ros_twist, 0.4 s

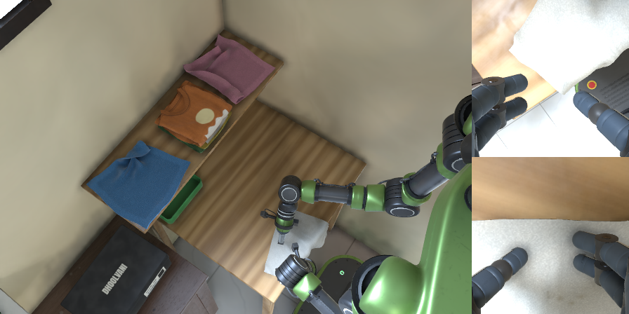R 407 14 818, 0 0 -100, 38 -92 0, 40, tips 0 -29 145, 12 28 147, -12 28 146. L 301 139 881, 29 2 -96, -65 -72 -22, 41, tips 0 30 145, 12 -28 146, -12 -28 146. Base. Camera 187 497 2493, 29 -34 -90, -81 -58 -4

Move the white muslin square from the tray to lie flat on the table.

right_twist: {linear: {x: 0.000, y: 0.000, z: 0.000}, angular: {x: 0.00, y: 0.00, z: 0.00}}
right_gripper: {position: 0.041}
right_thumb: {thumb_x: 0.000, thumb_y: 0.000, thumb_z: 0.000}
right_index: {index_x: 0.000, index_y: 0.000, index_z: 0.000}
right_middle: {middle_x: 0.000, middle_y: 0.000, middle_z: 0.000}
left_twist: {linear: {x: 0.037, y: 0.009, z: -0.015}, angular: {x: -0.14, y: 0.16, z: 0.58}}
left_gripper: {position: 0.040}
left_thumb: {thumb_x: 0.000, thumb_y: 0.000, thumb_z: 0.000}
left_index: {index_x: 0.000, index_y: 0.000, index_z: 0.000}
left_middle: {middle_x: 0.000, middle_y: 0.000, middle_z: 0.000}
cmd_vel: {linear: {x: 0.000, y: 0.000}, angular: {z: 0.000}}
